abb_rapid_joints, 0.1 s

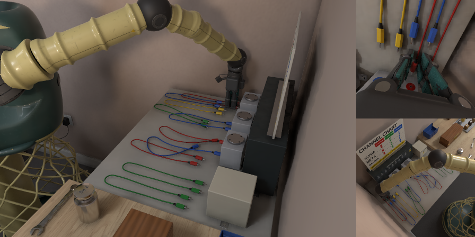R joints 112 -1 21 61 -23 -55 62, 949 -47 23, 0 0 -100, 63 78 0, 20. Torso joints 638. Base. Camera 401 -1113 709, 21 81 -55, 97 -26 0
MoveAbsJ [112.4,-1.3,20.9,60.9,-23.3,-54.9,62.0], vmax, fine, tool0;
g_MoveTo 19.9;
Set_torso [637.5];
Set_base [0.0,0.0,0.0];

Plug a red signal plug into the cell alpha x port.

MoveAbsJ [112.1,-1.4,20.8,60.9,-23.3,-54.5,62.0], vmax, fine, tool0;
Set_base [0.2,0.0,0.0];
